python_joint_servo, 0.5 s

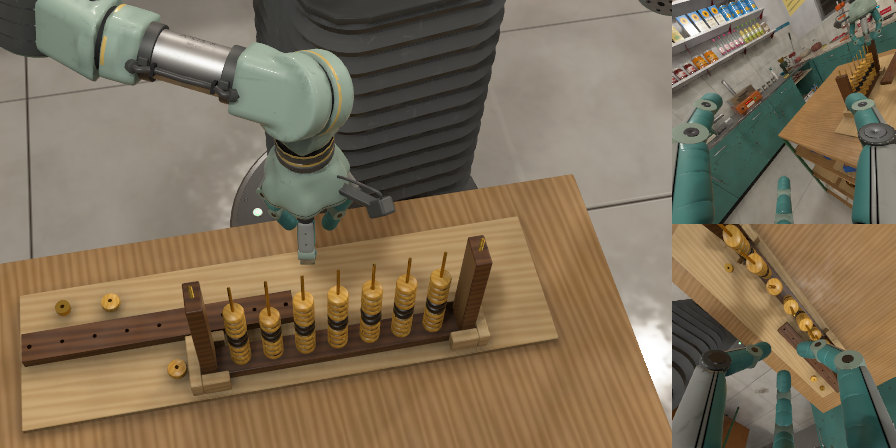R joints 116 46 -110 106 -105 101 -76, 478 -243 1064, 1 0 -100, 19 -98 0, 35, tips 0 -25 147, 22 12 146, -22 12 146. L joints 15 35 35 118 -110 95 -150, 463 328 1140, 67 -74 -7, -74 -67 -4, 142, tips 0 82 147, 71 -41 147, -71 -41 147. Torso joints 385. Camera 1042 -401 2013, -50 17 -85, 31 95 0
right.servo_j([2.028, 0.798, -1.926, 1.845, -1.825, 1.761, -1.332])
right.gripper.move(0.035)
right.move_thumb(0.000, -0.025, 0.147)
right.move_index(0.022, 0.012, 0.146)
right.move_middle(-0.022, 0.012, 0.146)
left.servo_j([0.268, 0.612, 0.609, 2.067, -1.913, 1.653, -2.611])
left.gripper.move(0.142)
left.move_thumb(0.000, 0.082, 0.147)
left.move_index(0.071, -0.041, 0.147)
left.move_middle(-0.071, -0.041, 0.147)
torso.move(0.385)

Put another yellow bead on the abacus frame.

right.servo_j([2.050, 1.161, -2.021, 2.019, -1.968, 1.790, -1.164])
right.gripper.move(0.034)
right.move_thumb(0.000, -0.025, 0.146)
right.move_middle(-0.021, 0.012, 0.146)
left.servo_j([0.270, 0.612, 0.607, 2.066, -1.914, 1.652, -2.611])
